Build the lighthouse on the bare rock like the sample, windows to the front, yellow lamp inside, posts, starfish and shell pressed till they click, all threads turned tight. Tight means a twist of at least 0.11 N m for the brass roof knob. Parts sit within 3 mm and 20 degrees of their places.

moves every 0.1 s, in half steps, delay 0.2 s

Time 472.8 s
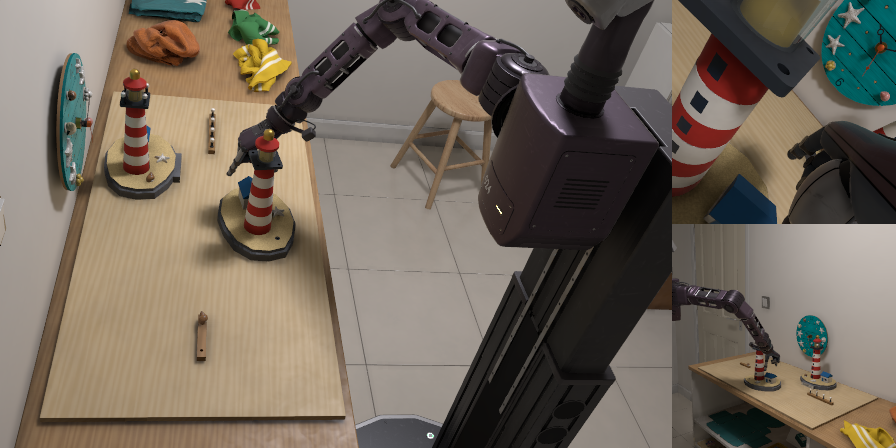C540 R490725552500600499407500464061t512489603i513589604m506537562r492533555l482533550e556632568

R503448498500486500500
R502466496500490500500e522500512
R501484497e513506508
Re507504503
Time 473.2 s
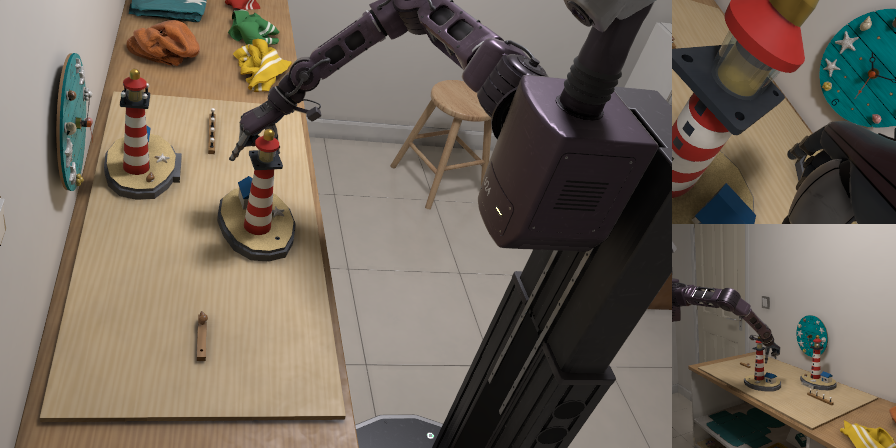C540 R490714553500600500410500456061t512489603i513589604m506537562r492533555l482533550e562629571

hold
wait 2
R501496497
R498494494499500503500
R493492490497498507500
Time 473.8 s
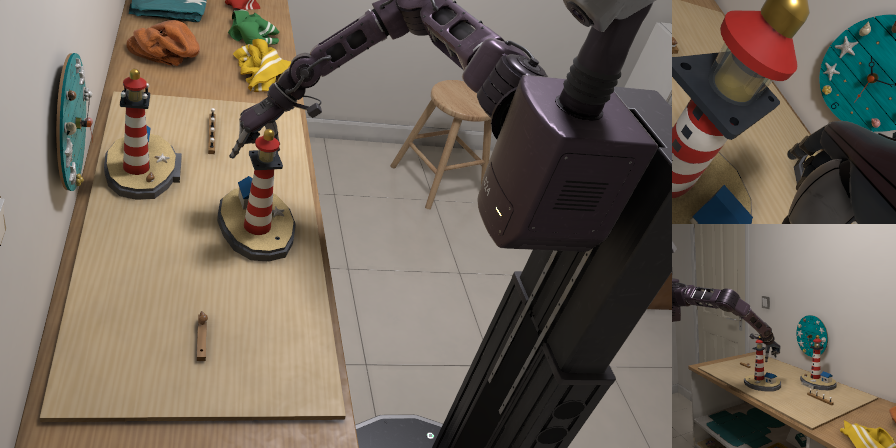C540 R490714553500600500410500455061t512489603i513589604m506537562r492533555l482533550e562630571

R489490486495498510500
R486488485493498512500e499502503
R481486486494500513500e497500499
R477484486495500518500e497500499
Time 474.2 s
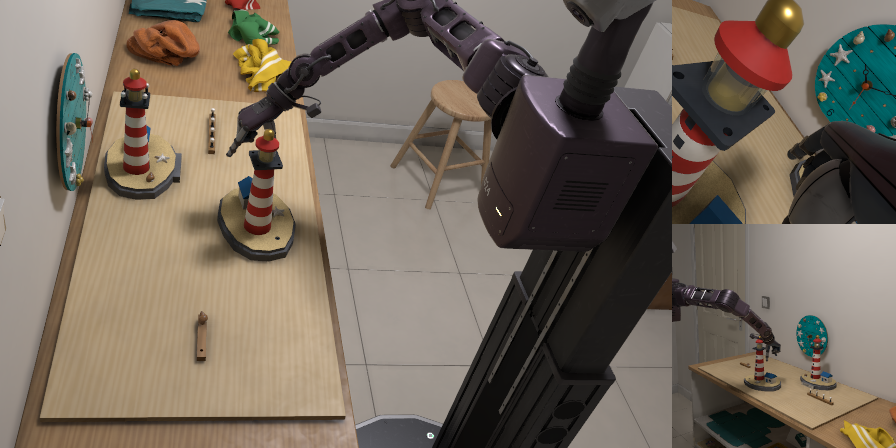C540 R488712551494600497411494455061t512489603i513589604m506537562r492533555l482533550e563630571

R475482490496502519500e501504502
R473480496497506521500e501506502
R474482500500508519500e503506501
R476484506504510517500e501506502
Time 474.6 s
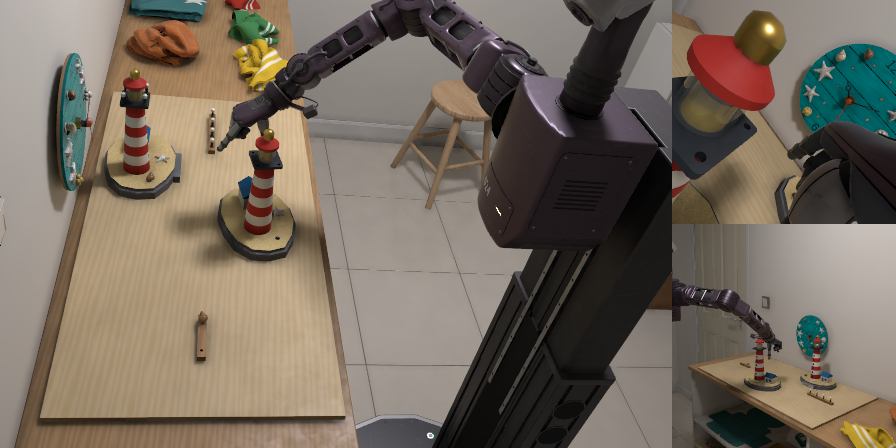C540 R483709549484598494412483456061t512489603i513589604m506537562r492533555l482533550e562630571

R477488512507514515500e500506500
R481494519509516511500
R487500525512516507500e496500498
R496508527513516499500
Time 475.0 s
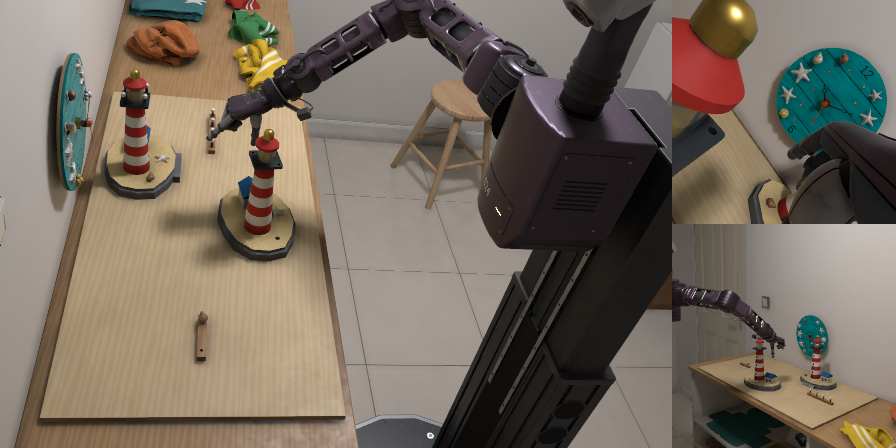C540 R477707551473596499411474462061t512489603i513589604m506537562r492533555l482533550e562631571

R506514527515516493500e488490496
R514518522513514487500e494496499
R523522516510510482500
R526520511506504480500
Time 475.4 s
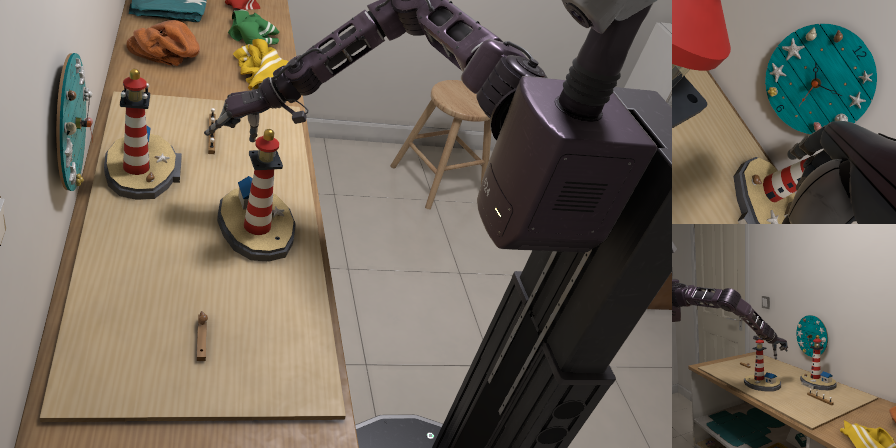C540 R477709557474596510407479470061t512489603i513589604m506537562r492533555l482533550e560629570

R527516504504498481500
R528512499500494481500
R526510493496492483500
R525506486493490485500
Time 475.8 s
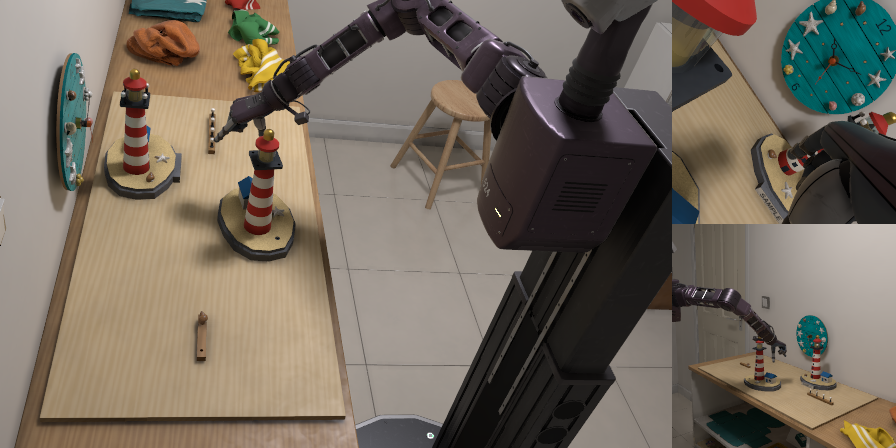C540 R482713560488598514405492471061t512489603i513589604m506537562r492533555l482533550e560629570

R524504482491488487500
R522502479491488489500
R519500478490488492500
R515496479490488495500
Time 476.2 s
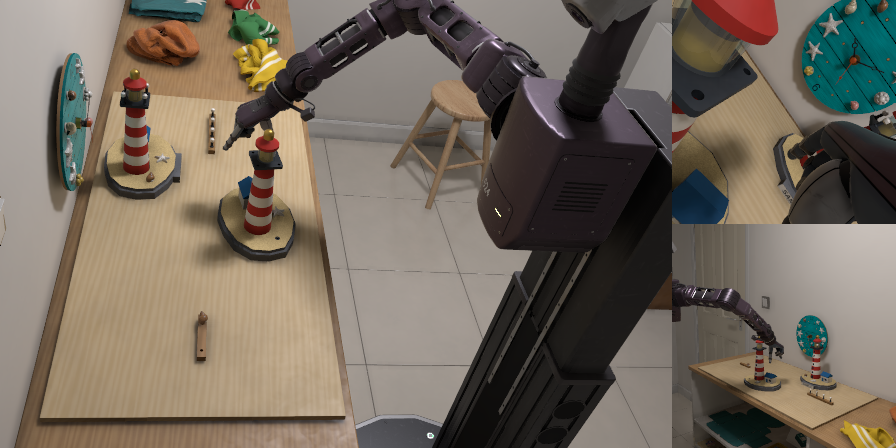C540 R487715558497600509406500465061t512489603i513589604m506537562r492533555l482533550e561629570

R511494481491490497500
R508494483492492498500
R507496486494494499500
R505496490496496498500
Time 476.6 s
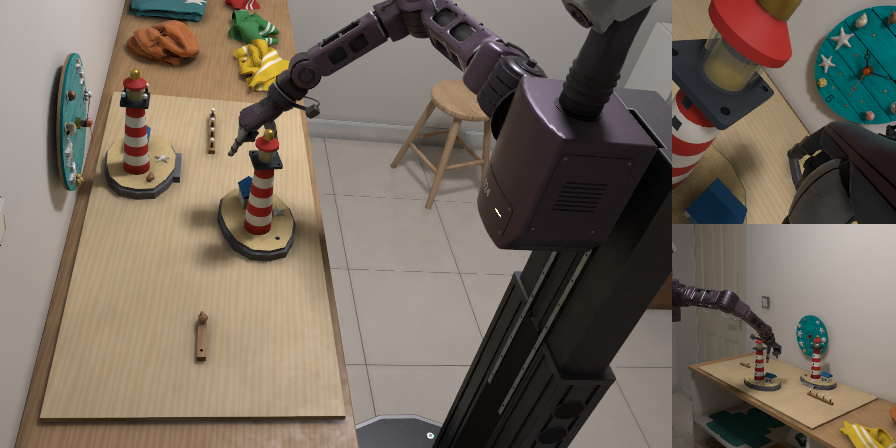C540 R489714554499600502409500458061t512489603i513589604m506537562r492533555l482533550e563631571

hold
R502498496500498500500
hold
hold
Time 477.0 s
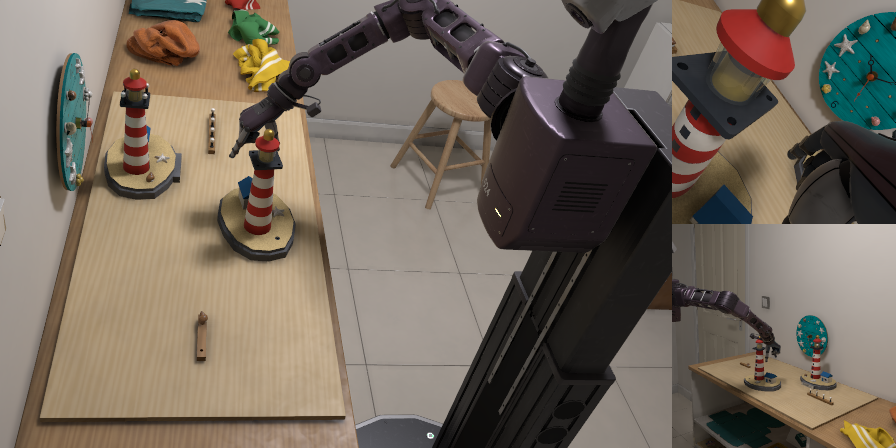C540 R490714553500600500410500456061t512489603i513589604m506537562r492533555l482533550e564632572

hold
R492494491t500517501i500489501
R480490484
R459480469t500515501i500487501
R438472456503500501500t500513500i500487500
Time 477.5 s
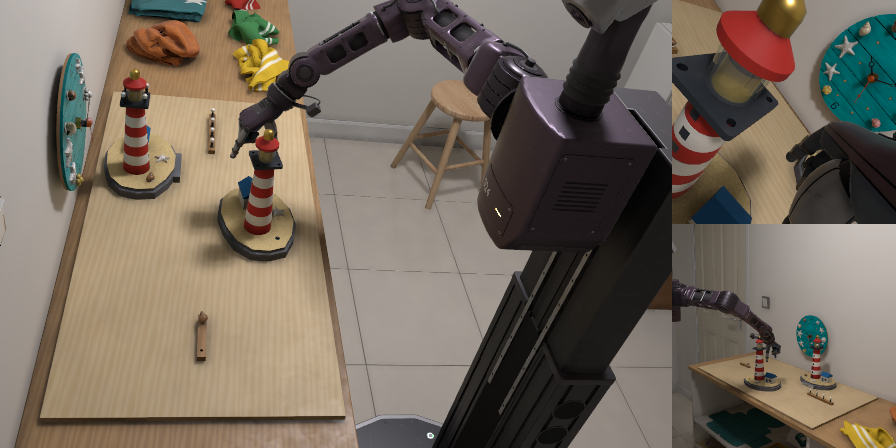C540 R489713552500600500410500456049t513498604i513582605m506537562r492533555l482533550e563632572

R424468445504502502500t500513500i500487500
R415466436505502504500t500506500i500489500
R418472425508502505500t500502500i500495500
R427480414510502505500t500501500i500496500e441516457
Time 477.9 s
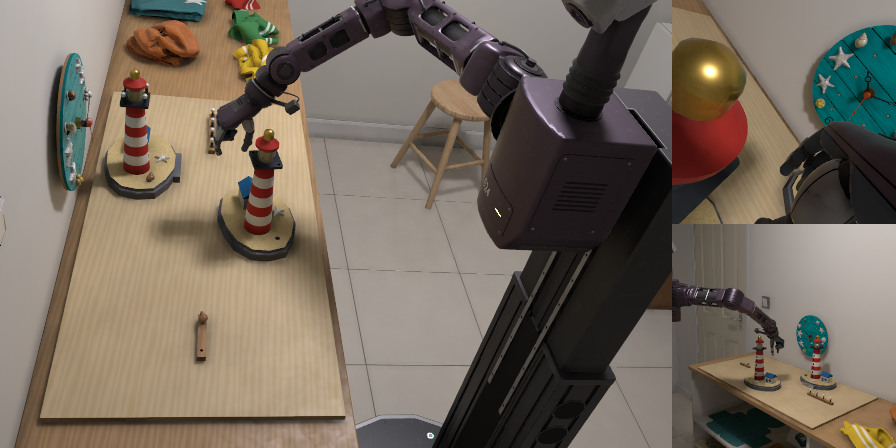C540 R474708542499600502410500456022t512516604i513565605m506537562r492533555l482533550e550628564

R446498402514502507500t500503500
R465516401518506510500i500496499l500500499
R487532392521504510500t500505499i500493499m500500498r500501498l500500498
R507544393521504510500t500501500i499500500m499500500r500500501l501500500
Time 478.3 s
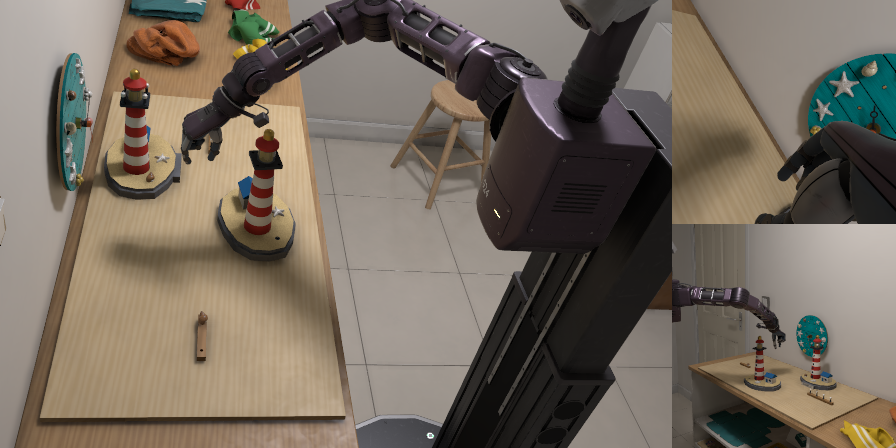C540 R463706527496599510410501457019t513517605i513561605m506537562r492533555l482533550e541630557

R519552397522504512500i500502501m500500501e472566461
R526556400523506514500l500500501e472570454
R529558405522506512500t500499500
R530558402522504512500
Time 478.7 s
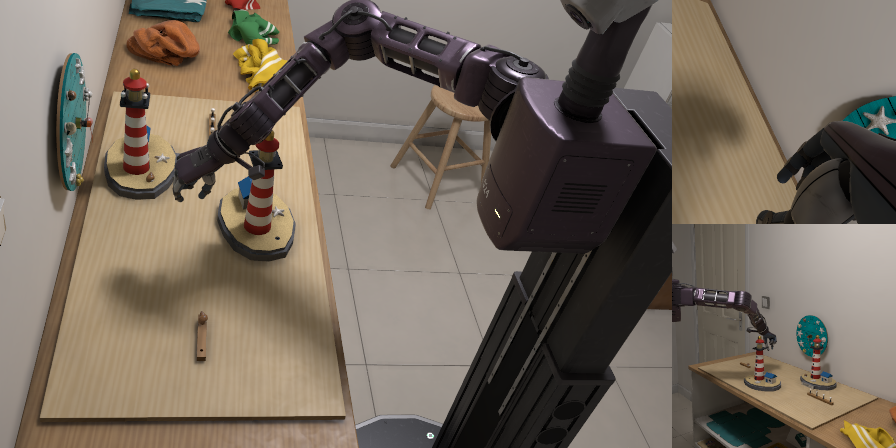C540 R465717505490596527408501461017t512518604i513560606m505537562r492533556l482533550e530639544

R531560401524504511500
R533560400524504511500
R533562400524504511500e478560388
R532560406523504509500e486556383
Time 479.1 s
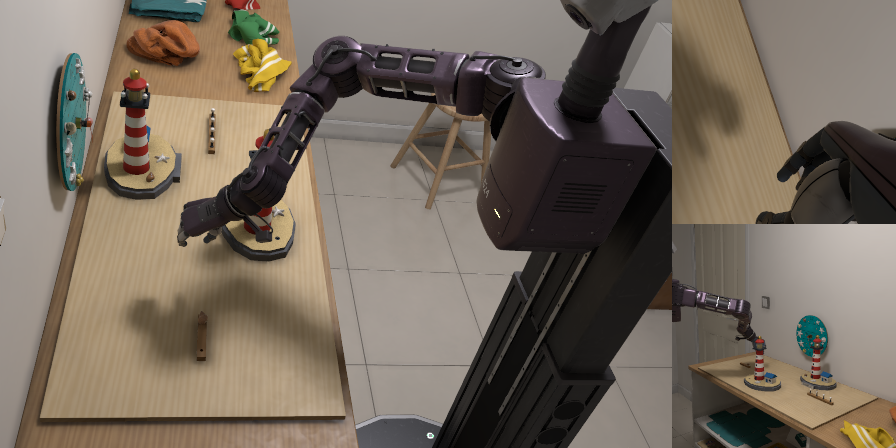C540 R469727489484591540407500463018t512518604i513560606m506537563r492533556l482533550e525648532

R529554412522504508500
R527548423519504507500
R521534444513502506500
R513522465509502503500
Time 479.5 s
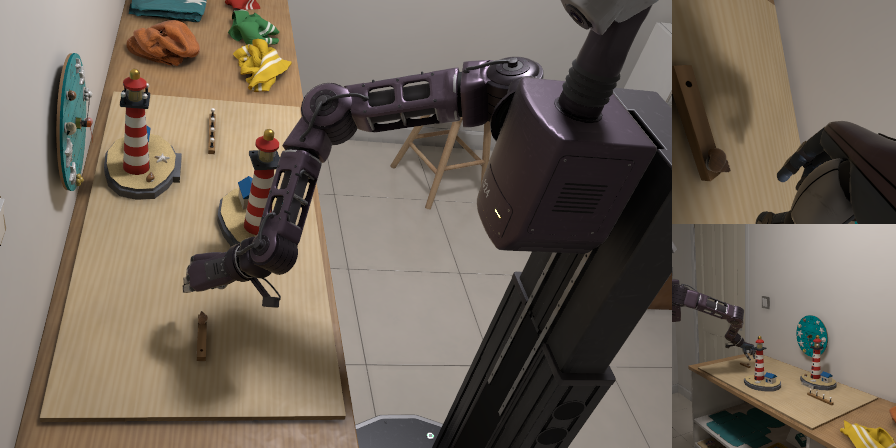C540 R475738471481583553406500466018t512518604i513560606m506537563r492533556l482533550e522659510

R506510484
R503502493
hold
hold
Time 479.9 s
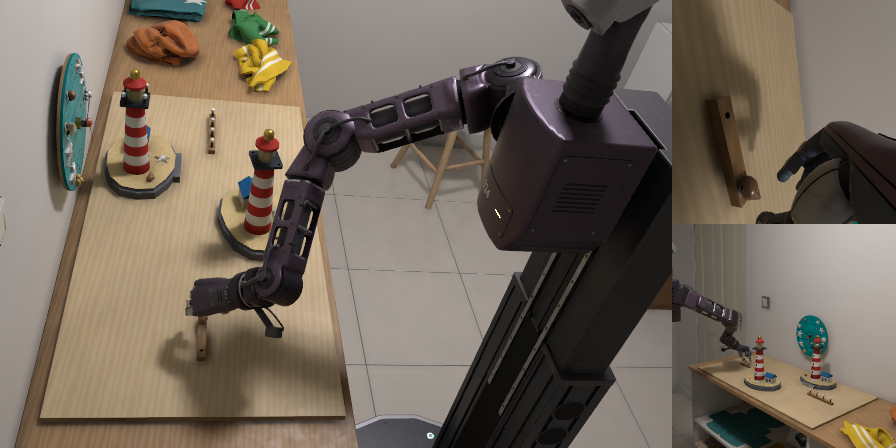C540 R477743465480579558405500467018t512518604i513560606m506537563r492533556l482533550e524666499

hold
R501506497
R502514496
R504524495
R502528496
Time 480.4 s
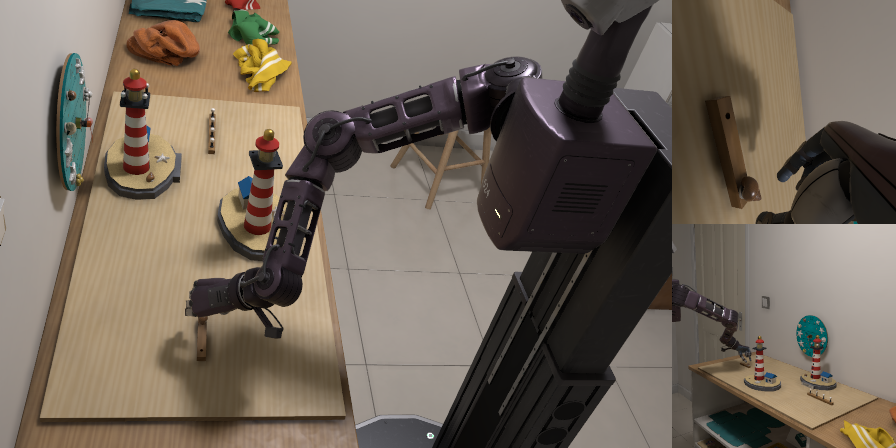C540 R477744465480579558406500467018t512518604i513560606m506537563r492533556l482533550e525667498

R502524496
R502518499
R502510499
hold
